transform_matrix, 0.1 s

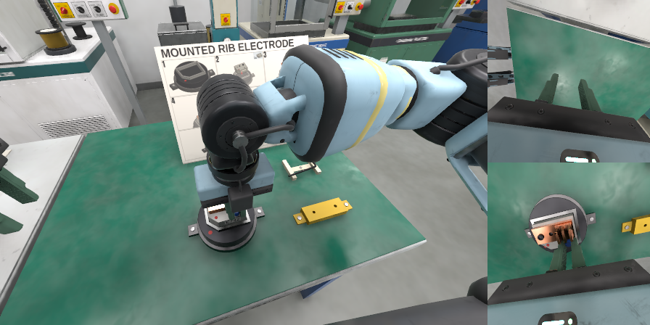R 393 -24 75, 0 0 -100, 13 -99 0, 11. L 400 298 151, 0 -1 -100, 99 14 0, 40. Base. Head -8 46. Camera 215 -12 395, 69 -10 -72, -15 -99 0
right matrix: 0.991 0.134 0.005 0.393 0.134 -0.991 -0.003 -0.024 0.004 0.004 -1.000 0.075; gripper: 0.011
left matrix: -0.136 0.991 0.001 0.400 0.991 0.136 -0.009 0.298 -0.009 0.000 -1.000 0.151; gripper: 0.040
base: 0.000 0.000 0.000
head: -0.148 0.805

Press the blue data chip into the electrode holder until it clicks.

right matrix: 0.991 0.135 0.005 0.393 0.135 -0.991 -0.003 -0.024 0.005 0.003 -1.000 0.076; gripper: 0.023
left matrix: -0.136 0.991 0.001 0.400 0.991 0.136 -0.010 0.298 -0.010 0.000 -1.000 0.151
